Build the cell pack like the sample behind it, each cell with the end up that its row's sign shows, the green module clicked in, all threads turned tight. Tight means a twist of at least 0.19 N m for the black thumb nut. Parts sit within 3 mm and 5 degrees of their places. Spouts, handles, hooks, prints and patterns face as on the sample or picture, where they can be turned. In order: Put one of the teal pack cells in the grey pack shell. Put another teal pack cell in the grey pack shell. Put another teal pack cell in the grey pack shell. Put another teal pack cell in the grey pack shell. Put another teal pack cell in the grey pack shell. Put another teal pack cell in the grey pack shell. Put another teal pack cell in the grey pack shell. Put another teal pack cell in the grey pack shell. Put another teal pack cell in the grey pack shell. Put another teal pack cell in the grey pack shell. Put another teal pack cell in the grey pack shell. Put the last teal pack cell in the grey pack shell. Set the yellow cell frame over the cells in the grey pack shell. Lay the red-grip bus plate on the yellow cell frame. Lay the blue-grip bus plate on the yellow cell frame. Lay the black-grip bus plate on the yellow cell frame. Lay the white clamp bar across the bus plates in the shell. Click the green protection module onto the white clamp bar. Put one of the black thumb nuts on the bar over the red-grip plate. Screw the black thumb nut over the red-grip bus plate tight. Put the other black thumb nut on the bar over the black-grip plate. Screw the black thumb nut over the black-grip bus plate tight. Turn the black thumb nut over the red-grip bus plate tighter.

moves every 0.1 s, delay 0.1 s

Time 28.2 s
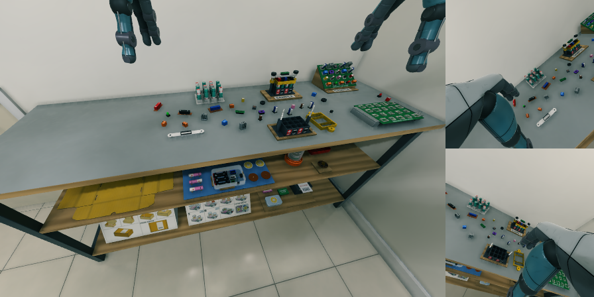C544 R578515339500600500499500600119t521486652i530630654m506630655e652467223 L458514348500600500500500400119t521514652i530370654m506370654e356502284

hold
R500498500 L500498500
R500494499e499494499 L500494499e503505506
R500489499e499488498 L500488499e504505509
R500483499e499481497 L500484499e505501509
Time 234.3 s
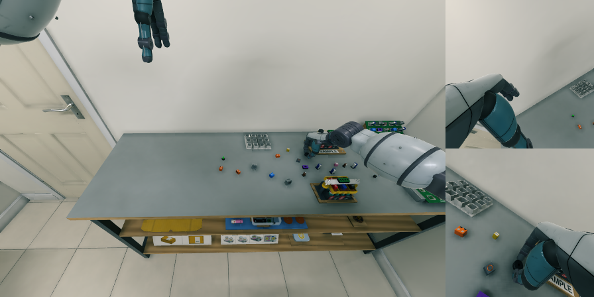C544 R616649400500600500498500600009t521538653i524579655m509554580e654574267 L458519367500600500500500400119t521514652i530370654m506370654e369531309

R498478487
R499480480
R497480474
R497480466
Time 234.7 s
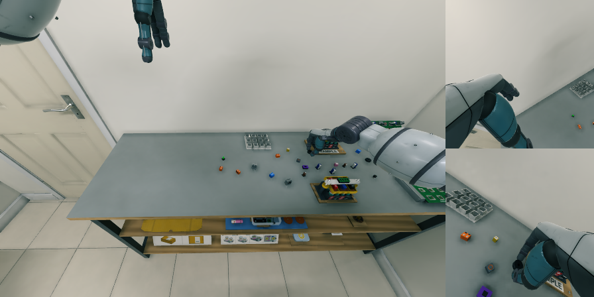C544 R615640395500600500498500600009t522538653i524579655m509555579e657569263 L458519367500600500500500400119t521514652i530370654m506370654e369531309

R496480457
R495480452
R495479450
R494480450
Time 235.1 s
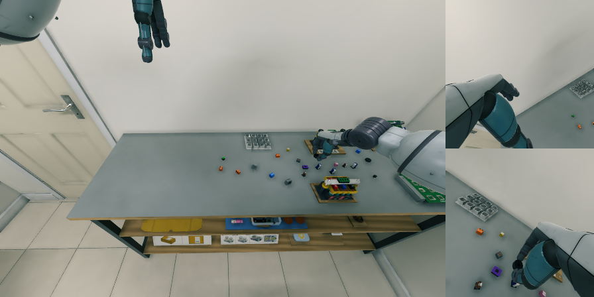C544 R613632378500600501498499600009t522538653i524579655m509555579e664560250 L458519367500600500500500400119t521514652i530370654m506370654e369531309

R495479450
R495481452499501501500
R496483456
R496488462
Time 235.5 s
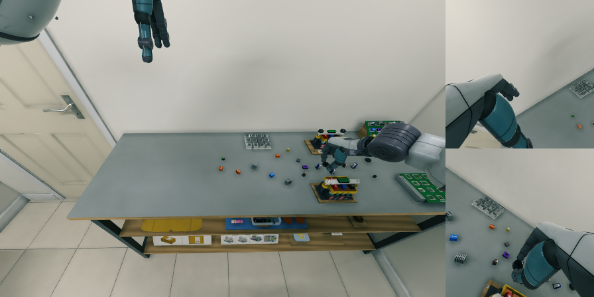C544 R611623358500600501498499600009t522538653i524579655m509555579e670546234 L458519367500600500500500400119t521514652i530370654m506370654e369531309

R497494470
R498503479
R499509488
R499509495
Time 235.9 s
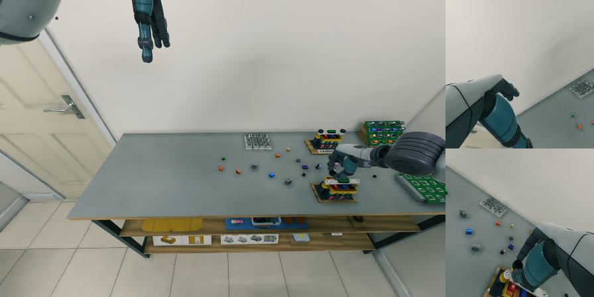C544 R609620345500600501499499600009t522538653i524579655m509555579e671536225 L458519367500600500500500400119t521514652i530370654m506370654e369531309

R500505499
R500502500
hold
hold
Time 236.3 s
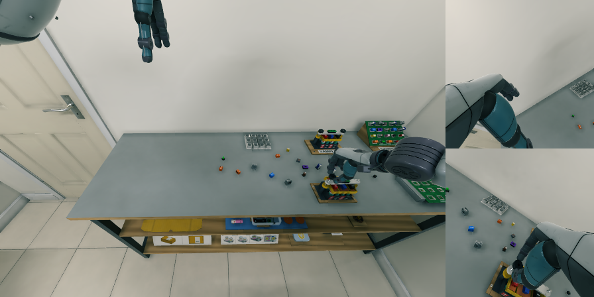C544 R609623344500600500499500600009t522538653i524579655m509555579e671536225 L458519367500600500500500400119t521514652i530370654m506370654e369531309

R500502500
R500504501
R500506500
R499505500
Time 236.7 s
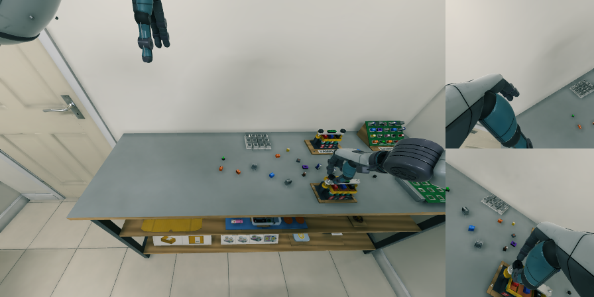C544 R609624344500600500499500600009t522538653i524579655m509555579e671536225 L458519367500600500500500400119t521514652i530370654m506370654e369531309

hold
R500501500
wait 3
R500501500
R500502500
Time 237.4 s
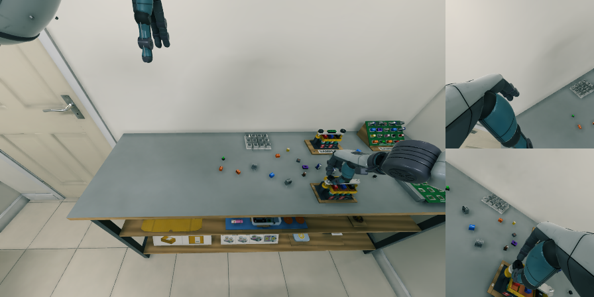C544 R609625344500600500499500600009t522538653i524579655m509555579e671537225 L458519367500600500500500400119t521514652i530370654m506370654e369531309

R500504500
R500504500
R500504500
R500504500
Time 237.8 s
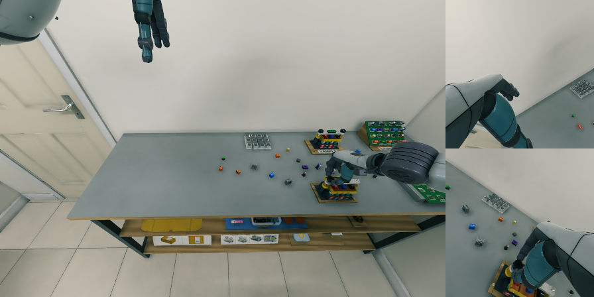C544 R609627344500600500499500600009t522538653i524579655m509555579e671537226 L458519367500600500500500400119t521514652i530370654m506370654e369531309

R500504500
R500503500
R500502500
hold
hold
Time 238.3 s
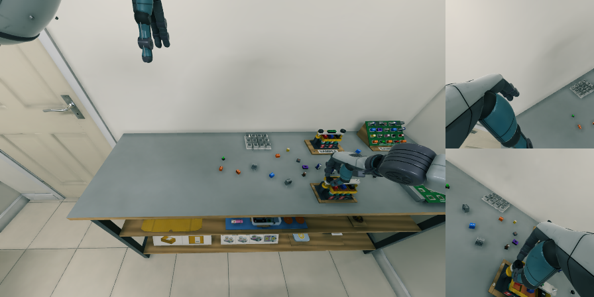C544 R609628344500600500499500600009t522538653i524579655m509555579e671538226 L458519367500600500500500400119t521514652i530370654m506370654e369531309

Rm500500501
Rt500499500i500501500m500500502
Rt499495500i500505500m500500503
Rt495496500i504504500m500500503
Rt489500500i511500500m500500503
Rt484506500i516494500m500500503
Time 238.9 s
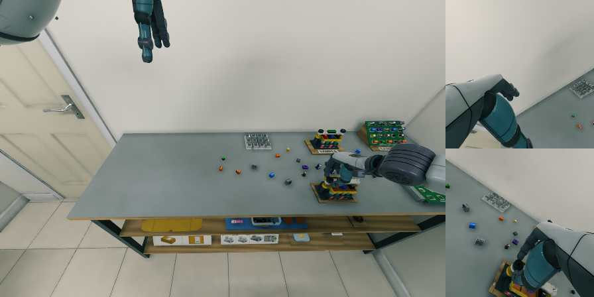C544 R609628344500600500499500600015t519534653i526583655m509555582e671538226 L458519367500600500500500400119t521514652i530370654m506370654e369531309

Rt485509500i515491500
Rt492509500i507491500m500500502
Rt501510500i499491499m500500502
Rt507510499i495491498
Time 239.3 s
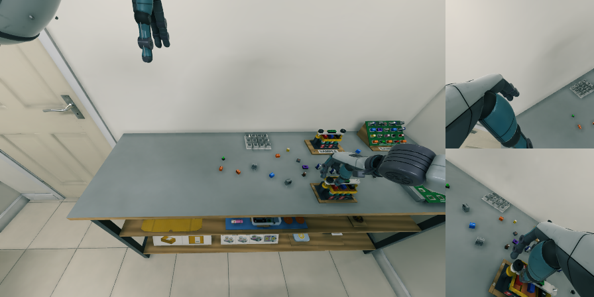C544 R609628344500600500499500600002t503543653i542574655m509555585e671538226 L458519367500600500500500400119t521514652i530370654m506370654e369531309

Rt509506500i495493499
Ri496496499m500500501
Rt508503499i495496498
Rt509503499i495497498
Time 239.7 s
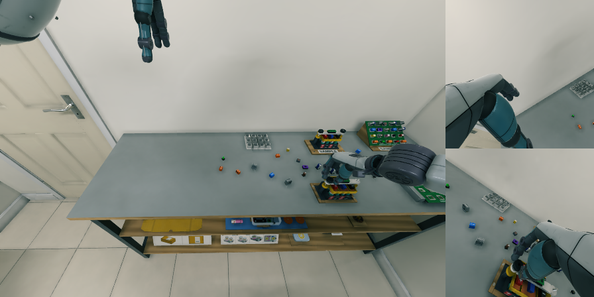C544 R609628344500600500499500600000t507545654i538572656m509555586e671538226 L458519367500600500500500400119t521514652i530370654m506370654e369531309

Rt510503499i493497498
Rt512503499i493497498
Rt512504498i492496498
Rt512506498i493494498
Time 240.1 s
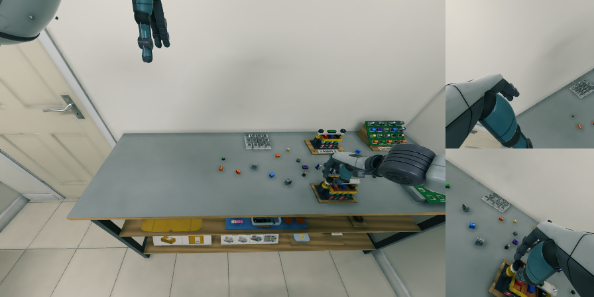C544 R609628344500600500499500600006t513540654i531577656m509555587e671538226 L458519367500600500500500400119t521514652i530370654m506370654e369531309

Rt511507498i495493498
Rt506500500i496501500m500500501
Rt504498500i498503500
Rt503496499i499505499
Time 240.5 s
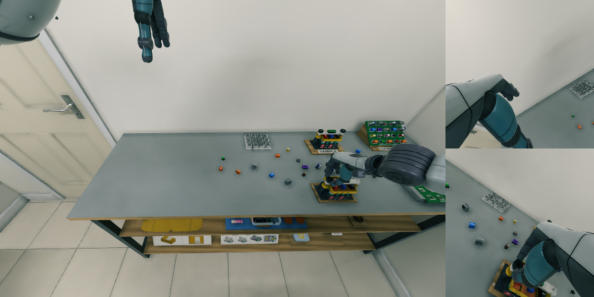C544 R609628344500600500499500600010t522537654i523580656m509555587e671538226 L458519367500600500500500400119t521514652i530370654m506370654e369531309

Rt499497499i501504499
Rt491499500i508501500
Rt484504500i515496500
Rt482508500i517491500
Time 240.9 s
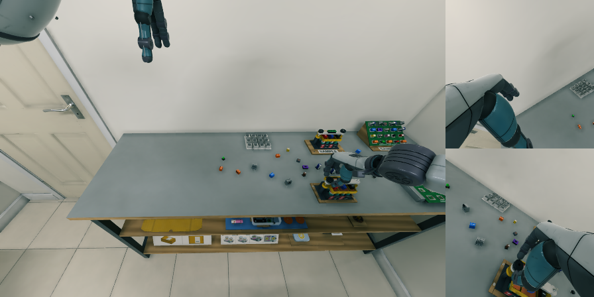C544 R609628344500600500499500600015t518534653i527584655m509555587e671538226 L458519367500600500500500400119t521514652i530370654m506370654e369531309

Rt488510500i511491500
Rt497510499i503491499
Rt505510499i496491498
Rt508509499i494491498
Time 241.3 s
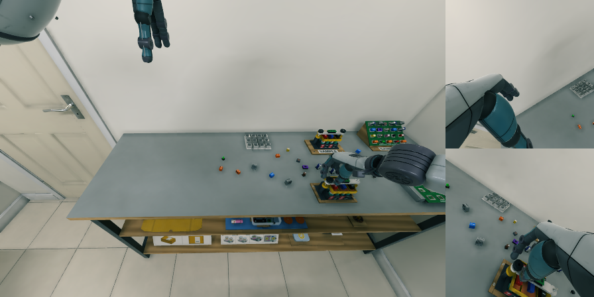C544 R609628344500600500499500600000t504545653i541573655m509555587e671538226 L458519367500600500500500400119t521514652i530370654m506370654e369531309

Rt508504500i496495499
Ri496496499
Rt509503499i495496498
Rt510502499i494497498
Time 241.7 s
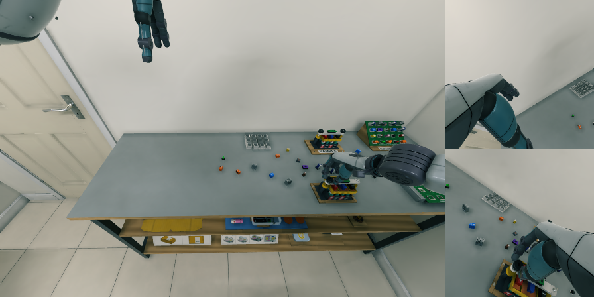C544 R609628344500600500499500600000t507545653i537573655m509555587e671538226 L458519367500600500500500400119t521514652i530370654m506370654e369531309

Rt512503499i493497498
Rt513504498i492496498
Rt513505498i492495498
Rt512507498i494493498
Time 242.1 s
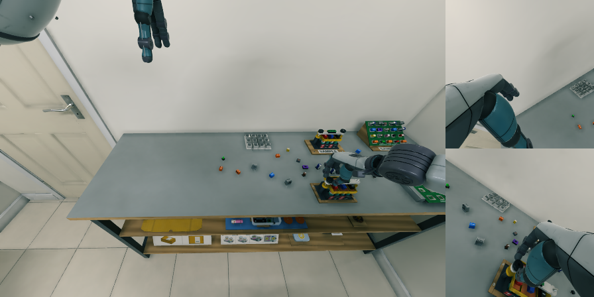C544 R609628344500600500499500600007t515539653i529578655m509555587e671538226 L458519367500600500500500400119t521514652i530370654m506370654e369531309

Rt509508498i497493498
Rt504499500i498502500
Rt502496500i499505500
Rt500495500
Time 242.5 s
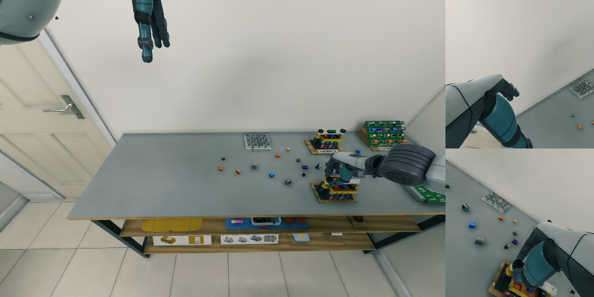C544 R609628344500600500499500600010t522537654i523580655m509555587e671538226 L458519367500600500500500400119t521514652i530370654m506370654e369531309

Rt495497500i505503500
Rt487502500i512498500
Rt482507500i517493500
Rt484510500i514491500
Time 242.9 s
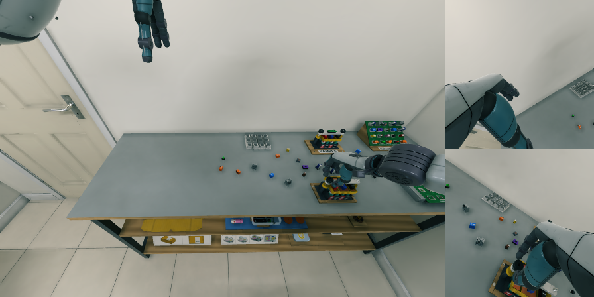C544 R609628344500600500499500600014t515535654i531583655m509555587e671538226 L458519367500600500500500400119t521514652i530370654m506370654e369531309

Rt493510499i506491499
Rt502510499i498491499
Rt508510499i495491498
Rt508505500i495494499
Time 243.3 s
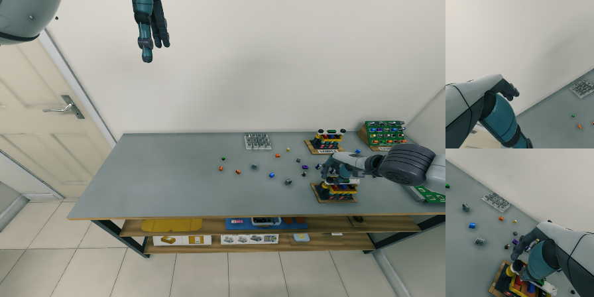C544 R609628344500600500499500600000t505546653i540572655m509555587e671538226 L458519367500600500500500400119t521514652i530370654m506370654e369531309

Rt508504500
Rt509503499i496496498
R500501500t509503499i494496498
Rt511503499i493497498
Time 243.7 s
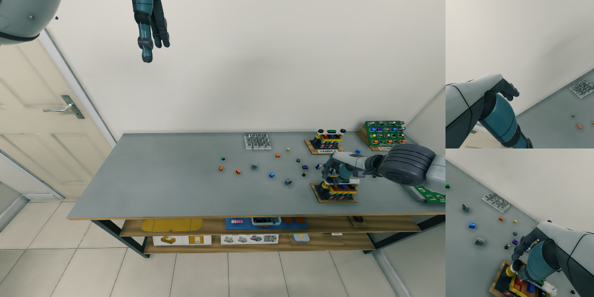C544 R609628344500600500499500600000t508544653i537574655m509555587e671538226 L458519367500600500500500400119t521514652i530370654m506370654e369531309

Rt512503499i492496498
Rt512505498i492495498
Rt512506498i493494498
Rt510507498
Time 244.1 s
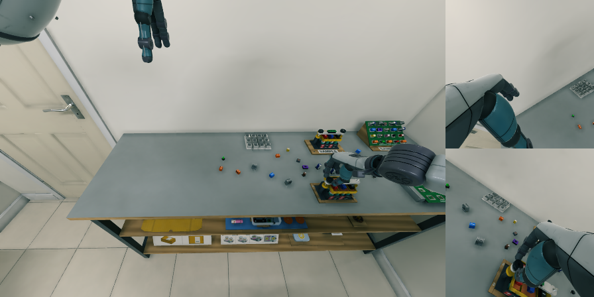C544 R609628344500600500499500600007t516539654i527578655m509555587e671538226 L458519367500600500500500400119t521514652i530370654m506370654e369531309

Rt506499500i497501500
Rt504497500i499504500
Rt502496500i499505500
Rt497497499i502504499
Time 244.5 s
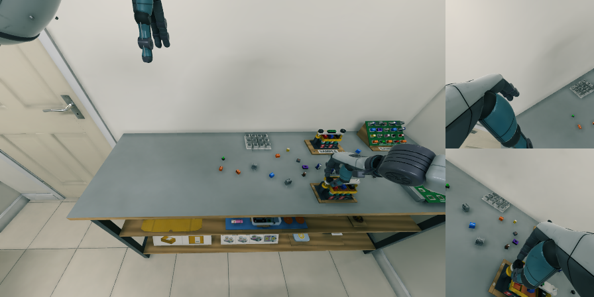C544 R609628344500600500499500600012t523536654i523581656m509555587e671538226 L458519367500600500500500400119t521514652i530370654m506370654e369531309

Rt489500500i509500500
Rt483505500i516495500
Rt482509500i516491500
Rt490510499i510491499
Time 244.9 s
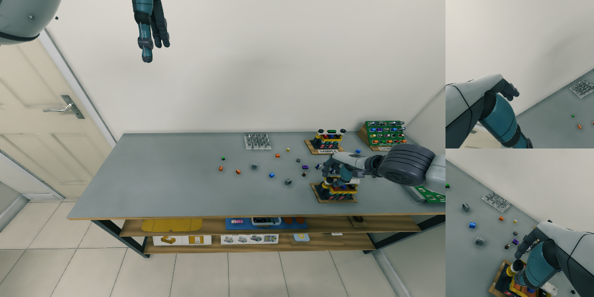C544 R609628344500600500499500600011t510536654i535581656m509555587e671538226 L458519367500600500500500400119t521514652i530370654m506370654e369531309

Rt499510499i501491499
Rt506510499i496491498
Rt508508499i495491498
Rt508504500i496495499
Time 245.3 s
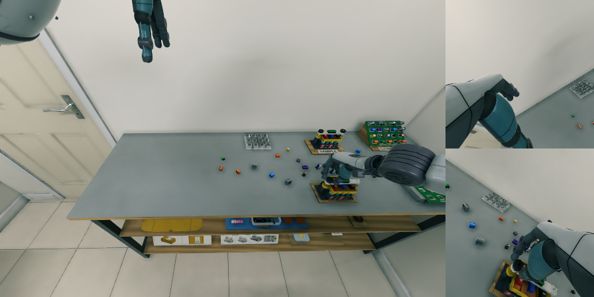C544 R609628344500600500499500600000t506546653i539571654m509555587e671538226 L458519367500600500500500400119t521514652i530370654m506370654e369531309

Rt508503500i496496499
Rt509502500i494497499
Rt510503499i493497498
Rt511503499i492497498
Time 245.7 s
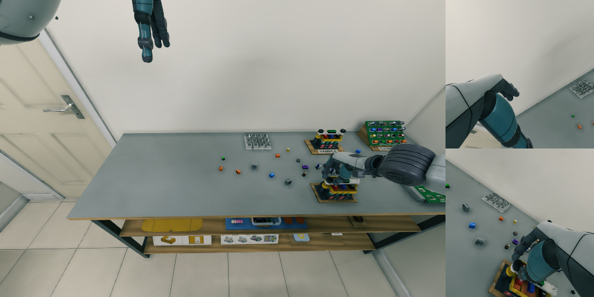C544 R609628344500600500499500600001t509544653i536574655m509555587e671538226 L458519367500600500500500400119t521514652i530370654m506370654e369531309

Rt512504498i492496497
Rt513506498i493495498
Rt512507498i495494498
hold
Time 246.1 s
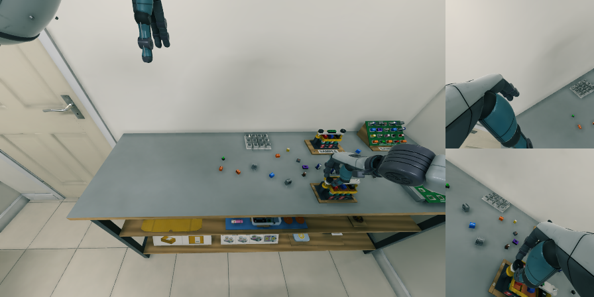C544 R609628344500600500499500600008t518539654i526579655m509555587e671538226 L458519367500600500500500400119t521514652i530370654m506370654e369531309

Rt504498500i498502500
Rt503495499i499505500
Rt500496499
Rt493498500i506502500
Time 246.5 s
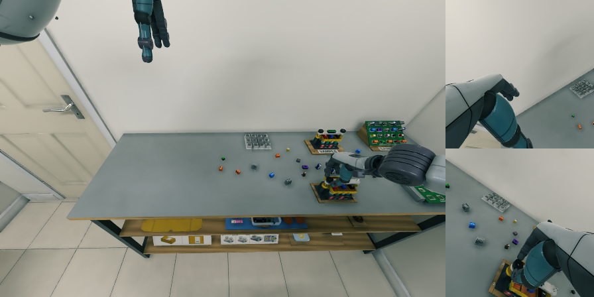C544 R609628344500600500499500600013t524535653i523582655m509555587e671538226 L458519367500600500500500400119t521514652i530370654m506370654e369531309

Rt485503500i514497500
Rt481508500i517492500
Rt486510500i513491500
Rt495510500i504491499
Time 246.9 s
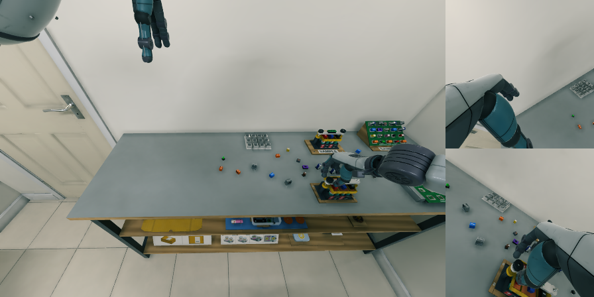C544 R609628344500600500499500600008t507538653i538579655m509555587e671538226 L458519367500600500500500400119t521514652i530370654m506370654e369531309

Rt504510499i498491498
Rt508510499i494491498
Rt508505500i496494499
Rt508503500i496496499
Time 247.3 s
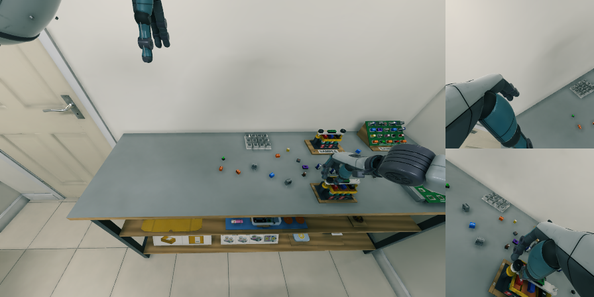C544 R609628344500600500499500600000t506547653i539572655m509555587e671538226 L458519367500600500500500400119t521514652i530370654m506370654e369531309

Rt508503499i495496498
Rt510502499i494497498
Rt511503499i493497498
Rt512504498i492496498
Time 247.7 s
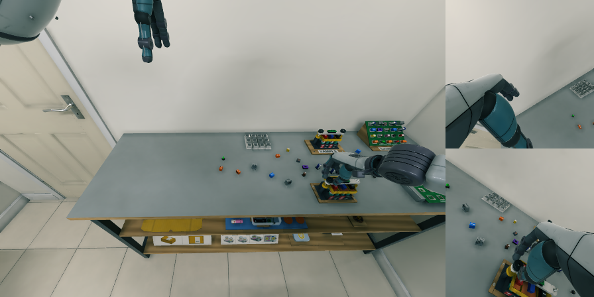C544 R609628344500600500499500600002t509543653i534575655m509555587e671538226 L458519367500600500500500400119t521514652i530370654m506370654e369531309

Rt513505498i492495498
Rt512507498i493494498
Rt510508498
Rt505499500i498501500
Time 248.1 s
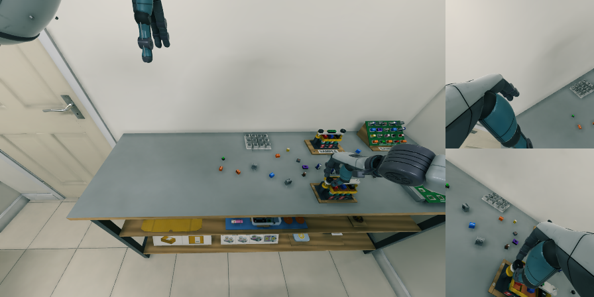C544 R609628344500600500499500600008t520538654i524579655m509555587e671538226 L458519367500600500500500400119t521514652i530370654m506370654e369531309

Rt503496500i499504500
Rt501495500i499505500
Rt496497500i504503500
Rt488501500i511499500
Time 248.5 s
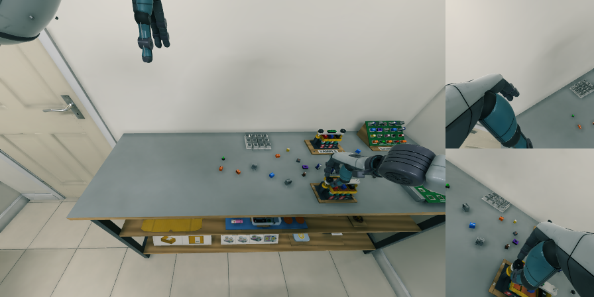C544 R609628344500600500499500600014t523534654i523583655m509555587e671538226 L458519367500600500500500400119t521514652i530370654m506370654e369531309

Rt482506500i516494500
Rt483510499i515491499
Rt491510499i508491499
Rt500510499i500491499
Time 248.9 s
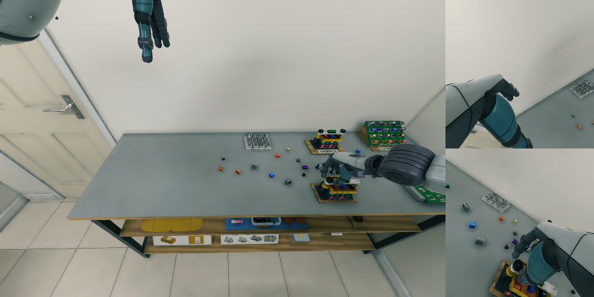C544 R609628344500600500499500600005t504540654i540577655m509555587e671538226 L458519367500600500500500400119t521514652i530370654m506370654e369531309

Rt507510500i495491499
Rt509506500
Rt508504500i496495499
R500501500t508503499i496496498
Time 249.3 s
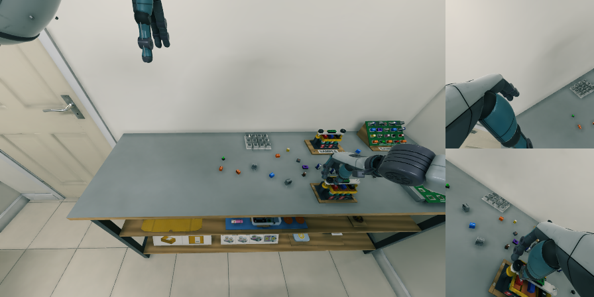C544 R609628344500600500499500600000t506546653i539572655m509555587e671538226 L458519367500600500500500400119t521514652i530370654m506370654e369531309

Rt509503499i494496498
Rt511503499i493497498
Rt512503499i492497498
Rt512505498i492496497
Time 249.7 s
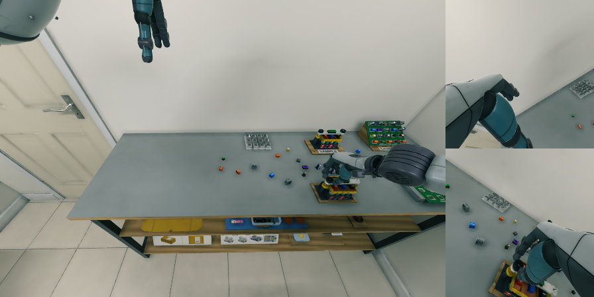C544 R609628344500600500499500600004t511542653i533576656m509555587e671538226 L458519367500600500500500400119t521514652i530370654m506370654e369531309

Rt512506498i493494498
Rt510507498i495493498
Rt506499500i497501500
Rt504497500i499503500
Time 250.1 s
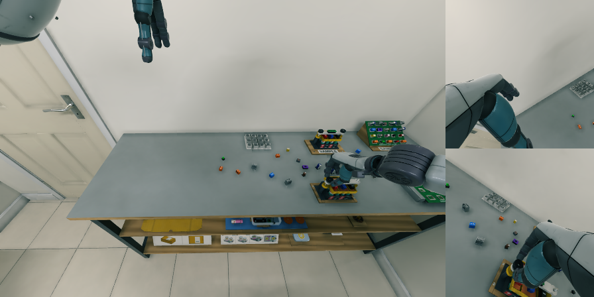C544 R609629344500600500499500600008t521538654i524579655m509555587e671538226 L458519367500600500500500400119t521514652i530370654m506370654e369531309

Rt502495500i499505500
Rt499496500i501504500
Rt491499500i508501500
Rt484504500i515496500
